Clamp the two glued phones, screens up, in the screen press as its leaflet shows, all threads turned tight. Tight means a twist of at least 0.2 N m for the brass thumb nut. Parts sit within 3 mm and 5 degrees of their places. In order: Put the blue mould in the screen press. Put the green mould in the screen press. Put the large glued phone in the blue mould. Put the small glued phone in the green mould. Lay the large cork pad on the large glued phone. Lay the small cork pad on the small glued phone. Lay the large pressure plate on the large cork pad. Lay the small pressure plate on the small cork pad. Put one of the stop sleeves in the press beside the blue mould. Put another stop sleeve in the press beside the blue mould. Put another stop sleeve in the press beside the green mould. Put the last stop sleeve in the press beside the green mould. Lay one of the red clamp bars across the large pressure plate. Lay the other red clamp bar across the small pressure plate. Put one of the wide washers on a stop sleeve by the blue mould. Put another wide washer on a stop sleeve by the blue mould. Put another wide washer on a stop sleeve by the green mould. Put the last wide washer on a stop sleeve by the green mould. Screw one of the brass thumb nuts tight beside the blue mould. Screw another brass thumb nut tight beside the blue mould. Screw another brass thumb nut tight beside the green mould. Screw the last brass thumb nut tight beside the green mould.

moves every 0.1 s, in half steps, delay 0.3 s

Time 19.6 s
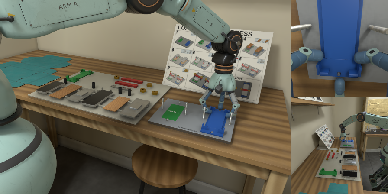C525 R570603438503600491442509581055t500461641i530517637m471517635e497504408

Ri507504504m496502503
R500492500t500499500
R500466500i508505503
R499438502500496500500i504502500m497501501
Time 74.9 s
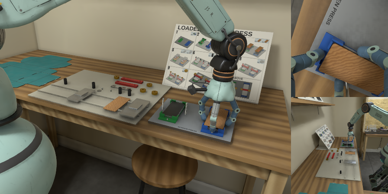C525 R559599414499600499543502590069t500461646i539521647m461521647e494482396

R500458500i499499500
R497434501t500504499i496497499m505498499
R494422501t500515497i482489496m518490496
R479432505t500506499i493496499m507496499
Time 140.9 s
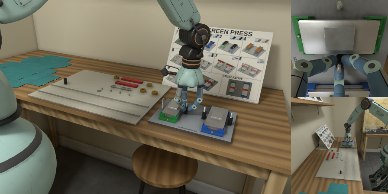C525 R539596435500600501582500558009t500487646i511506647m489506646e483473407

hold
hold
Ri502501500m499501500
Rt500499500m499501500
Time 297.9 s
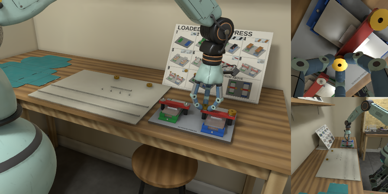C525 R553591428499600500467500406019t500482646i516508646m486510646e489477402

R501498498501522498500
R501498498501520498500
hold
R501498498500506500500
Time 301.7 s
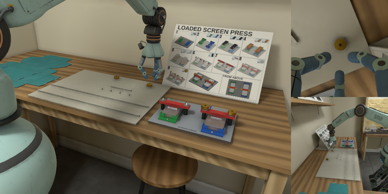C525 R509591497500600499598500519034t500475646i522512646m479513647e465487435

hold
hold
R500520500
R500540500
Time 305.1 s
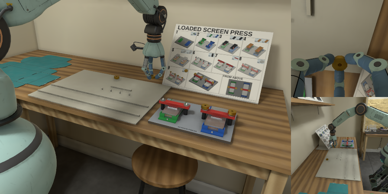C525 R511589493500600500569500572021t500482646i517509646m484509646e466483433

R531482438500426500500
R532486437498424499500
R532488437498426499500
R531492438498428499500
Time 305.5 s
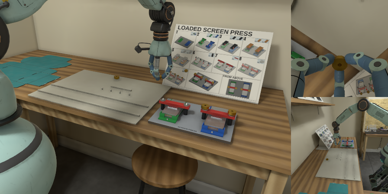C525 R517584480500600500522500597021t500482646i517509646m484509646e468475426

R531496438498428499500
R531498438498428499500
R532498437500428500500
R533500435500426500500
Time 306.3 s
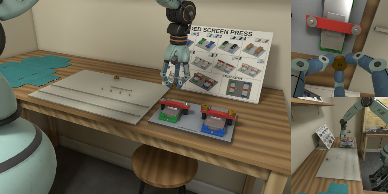C525 R531582452500600501423499564021t500482646i517509646m484509646e474467413

R522500457498428499500
R517504465498436499500
R511508474498448499500
R507506483500468500500
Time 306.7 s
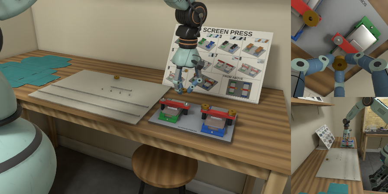C525 R536582440500600500401500515021t500482646i517509646m484509646e477465407

R503502495
hold
hold
R501504498
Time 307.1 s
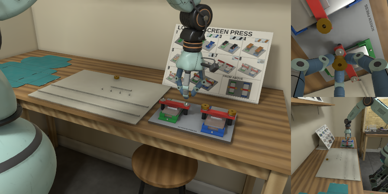C525 R538583435500600500401500483021t500482646i517509646m484509646e479465405

R499508497
R499516497
R500522500
R500526500
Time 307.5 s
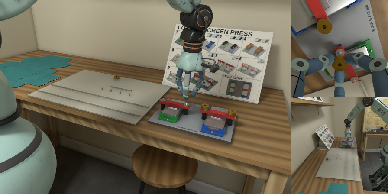C525 R539584435500600500401500483021t500482646i517509646m484509646e479466405

R500526500500508500500i487494494m512492493
R500516500500546500500
R500506500500586500500
R500502500500606500500
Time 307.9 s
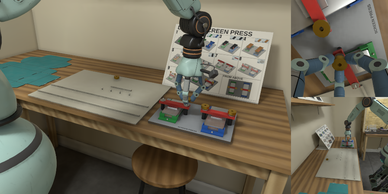C525 R538589435500600500401500484021t500482646i517509646m484509646e480468405

R500502500502608501500
R500502500502610501500
R500502500500610500500
R500502500500612500500
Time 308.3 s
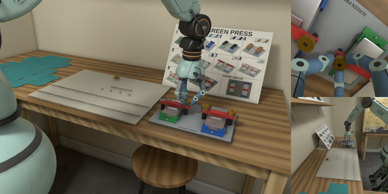C525 R539590435500600500411500545021t500482646i516510646m484508646e481469406

R500500500502610501500
R500500500502612501500
R500502500502612501500
R500502500502610501500
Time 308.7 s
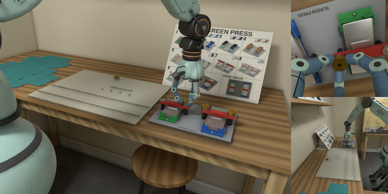C525 R539590435501600500473500596021t500482646i516510646m484509646e481469406

R500502500502610501500
R500502500499610502500
R500500500499610502500
R500502500500610500500i488493494
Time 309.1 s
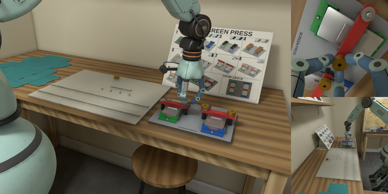C525 R539590435500600500553500585021t500482646i516510646m484509646e481469406

R500502500503612499500
R500502500503610499500
R500502500500610500500
R500500500499610502500
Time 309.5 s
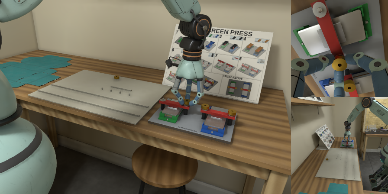C525 R539590435500600499598500518021t500482646i516509646m484509646e481469406

R500502500500612500500
R500502500500612500500
R500500500502612501500
R500502500502610501500
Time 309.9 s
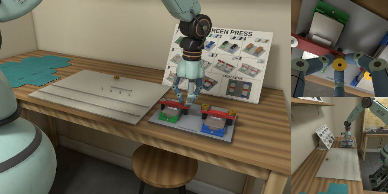C525 R539590435500600500580500441021t500482646i516509646m484509646e481469406

R500502500500612500500
R500500500500612500500
R500502500500612500500t500508497i491495496m509494496
R500502500500610500500t500503499i497498499m503498499
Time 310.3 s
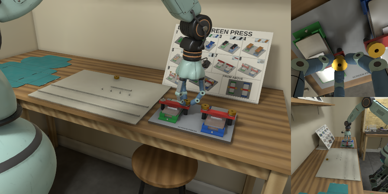C525 R538590435499600500511500401021t500482646i517509646m484509646e481469406

R500502500500604500500t500499500i501501500m499501500
R500502500500566500500t500497500i503502500m497502500
Rt500496500i503502500m497502500
hold
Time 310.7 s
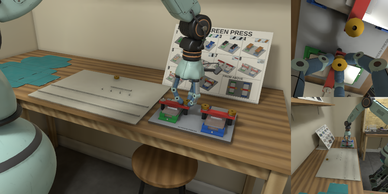C525 R538590435500600500434500425022t500481646i517509646m484509646e481469406

Rm498501500
R500498500500498500500t500499500i501501500m498501500
R503498499500484500500t500499500
R503498499500466500500
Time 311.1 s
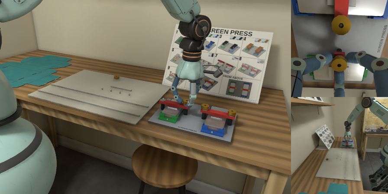C525 R538590435500600500421500439029t500477646i520511646m481511646e481469406

R500498500500434500500
R500498500500408500500
R500500500500394500500
R500500500498392499500
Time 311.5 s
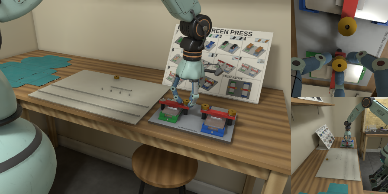C525 R539590435500600500433500425032t500476646i521512646m479512646e481469406

R500500500498394499500
R500500500500390500500
R500502500500392500500
R500500500500394500500
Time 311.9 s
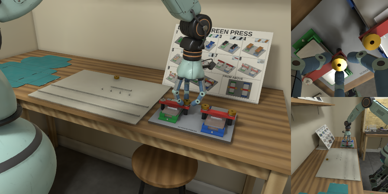C525 R539590435500600500505500400032t500476647i521512646m479512646e481469406

R500500500500392500500
R500500500500390500500
R500500500500392500500
R500500500500392500500
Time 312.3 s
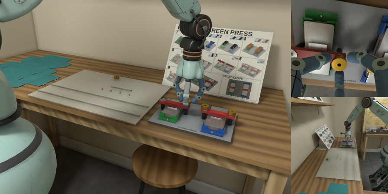C525 R539590435500600500576500434032t500476647i521512646m479512646e481469406

R500500500498392499500
R500500500498390499500
R500500500500390500500
R500500500500394500500
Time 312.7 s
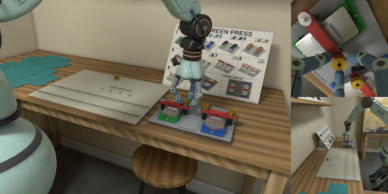C525 R539590435500600500600500509032t500476647i521512646m479512646e481469406

R500500500500394500500
R500500500500390500500
R500500500498392499500
R500500500498392499500
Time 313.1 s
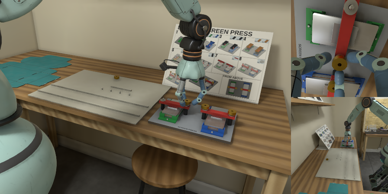C525 R539590435500600500562500579032t500476647i521512646m479512646e481469406

R500500500500392500500
R500500500500392500500
R500500500500392500500
R500500500498392499500
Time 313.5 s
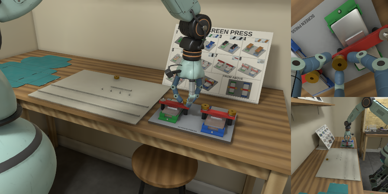C525 R539590435500600500486500599032t500476647i521512646m479512646e481469406

R500502500498390499500
R500500500500390500500t500505500i496498500m504498500
R500500500500392500500
R500500500500400500500t500505500
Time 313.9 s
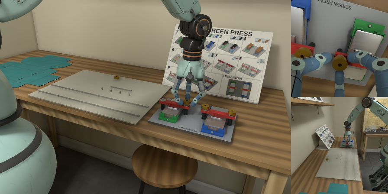C525 R539590435500600500419500558032t500476647i521512646m479512646e481469406

R500500500500436500500t500505500i496498500m504498500
Rt500502499i498499499m503498499
Rt500506497i493495496m508496496
R500500500500508500500t500509495i488492493m513493493
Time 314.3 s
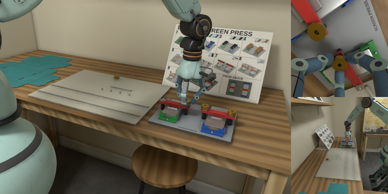C525 R539590435500600500401500487025t500480647i518510647m482510647e481469406

R500500500500546500500t500510495i488492493m514493493
R500500500500586500500
R500500500500606500500m512492494
R500500500500612500500i487494494
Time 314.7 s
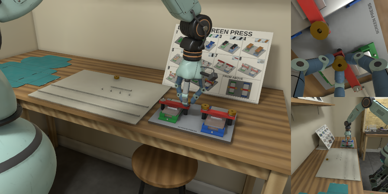C525 R539590435500600500401500490022t500482646i517509646m484510646e481469406

R500498500500610500500
R500498500500612500500
R500500500500612500500
R500500500502610501500
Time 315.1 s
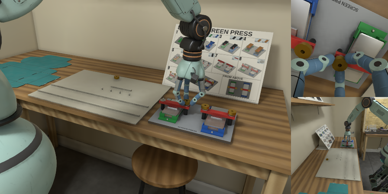C525 R539590435500600500422500563021t500482646i517509646m484510646e481469406

R500498500502610501500
R500498500500610500500
R500500500500610500500
R500498500500612500500
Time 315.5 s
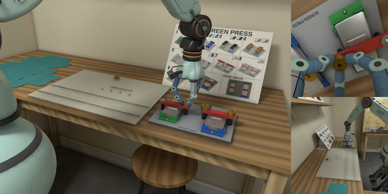C525 R539590435500600500494500600021t500482646i517509646m484510646e481469406

R500498500500610500500
R502500501502610501500
R502498501502612501500
R500498500500614500500
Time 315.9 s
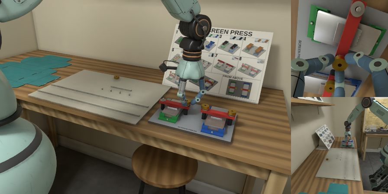C525 R539590435500600499569500572021t500482646i517509646m484510646e481469406

R500500500500610500500
R500498500500610500500
R500498500500612500500
R500498500500612500500
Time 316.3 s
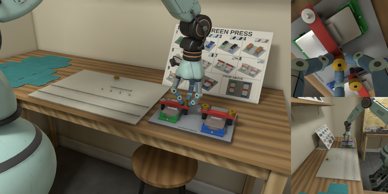C525 R539590435500600500600500498021t500481646i516509646m484509646e481470406

R500498500501610498500
R501498498501612498500
R500498500502610501500
R500498500502612501500
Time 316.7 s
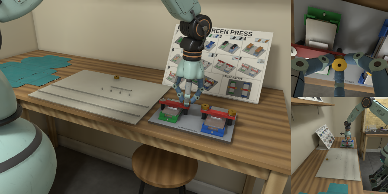C525 R539590435500600500565500424021t500481646i516509646m484509646e481470406

R501498498500610500500
R500498500500610500500t500507497i491496496m509494495
R500498500500612500500t500503499i497499499m503498499
R500498500500606500500t500499500i501500500m499501500
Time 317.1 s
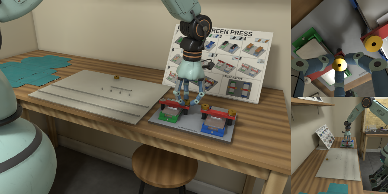C525 R539590435500600500489500401021t500481646i516509646m484509646e481469406

R500498500500566500500t500497500i503502500m497502500
Rt500496500i503502500
hold
R500500500500500500500m498501500
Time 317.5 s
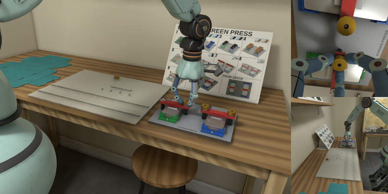C525 R539590435500600500423500436024t500480646i518509646m482510647e481469406

R500502500500492500500t500499500i501501500
R500502500500454500500t500499500
R500500500500412500500i501501500
R500500500500394500500
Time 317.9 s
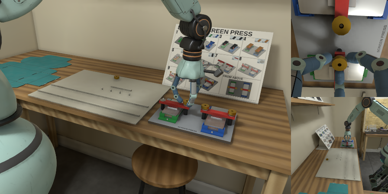C525 R539590435500600500421500439030t500477646i520511646m480512646e481469406

R500500500500390500500
R500500500498390499500
R500500500498392499500
R500500500500392500500
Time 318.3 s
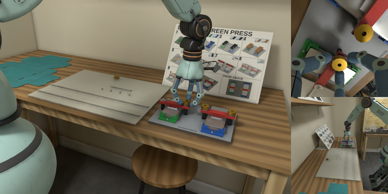C525 R539590435500600500474500404032t500476646i521512646m479512646e481469406

R500500500500390500500
R500500500500390500500
R500500500500388500500
R500500500500390500500
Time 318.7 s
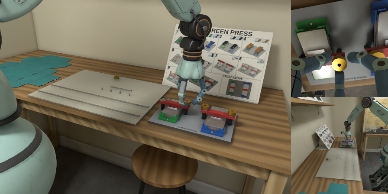C525 R539590435500600500552500415032t500476646i521512646m479512646e481469406

R500500500500390500500
R500500500498390499500
R500500500498388499500
R500500500500390500500
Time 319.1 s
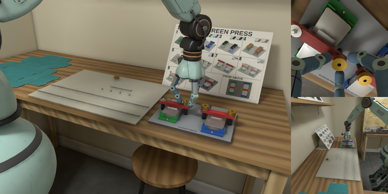C525 R539590435500600500598500481032t500476646i521512646m479512646e481469406

R500500500500392500500
R500500500500390500500
R500500500498388499500
R500500500498390499500
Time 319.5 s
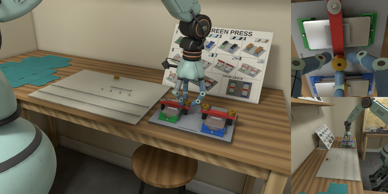C525 R539590435500600500580500560032t500476646i521512646m479512646e481469406

R500500500500390500500
R500500500500388500500
R500500500498388499500
R500500500498390499500
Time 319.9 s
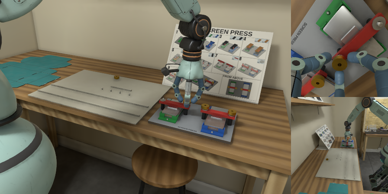C525 R539590435500600500511500599032t500476646i521512646m479512646e481469406

R500500500500390500500
R500502500500388500500
R500502500498388499500t500504500i496498500m504498500
R500500500498388499500
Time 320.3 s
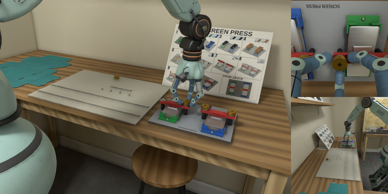C525 R539590435500600500434500575032t500476646i521512646m479512646e481469406

R500500500500398500500t500504500m504498500
R500500500500436500500t500504500i496498500m504497500
R500500500500476500500t500504500i501500500m500499500
Rt500501500i498498499m503498499
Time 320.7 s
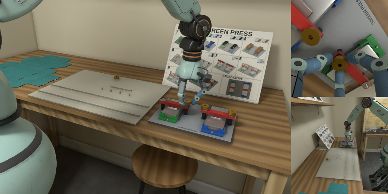C525 R539590435500600500400500502026t500479646i518511646m482511647e481469406

R500500500500508500500t500505497i493495496m508496496
R500500500500548500500t500509495i487492493m514493493
R500500500500588500500t500510495i486492493m515493492
R501500498500606500500i486494494m513492493
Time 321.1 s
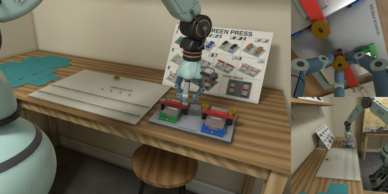C525 R539590435500600500401500483025t500481647i518511647m482510647e481469406

R500498500500610500500
R500498500502610501500
R500498500502610501500
R500498500500612500500
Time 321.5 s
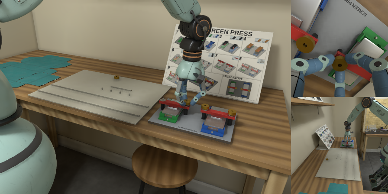C525 R539590435500600500411500546022t500482646i517509646m484510646e481470406

R500498500500610500500
R500498500500610500500
R500498500500612500500
R500498500500612500500
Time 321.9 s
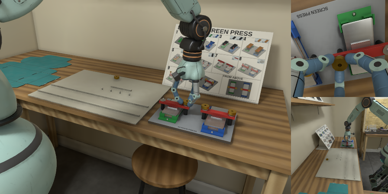C525 R539590435500600500473500596022t500482646i517510646m484509646e481469406

R500498500502612501500
R500498500502612501500
R500498500500612500500
R502498501500610500500
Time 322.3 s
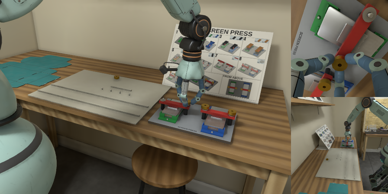C525 R539590435500600499553500585022t500482646i517510646m484509646e481469406

R502498501500608500500
R500498500500610500500
R500498500500610500500
R500498500501610498500
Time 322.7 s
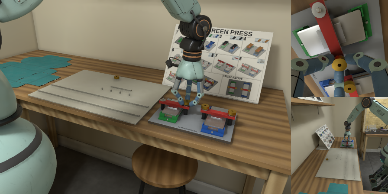C525 R539590435500600500598500518022t500481646i516509646m484509646e481470406

R500498500501612498500
R500498500502612501500
R501498498502610501500
R501498498500612500500
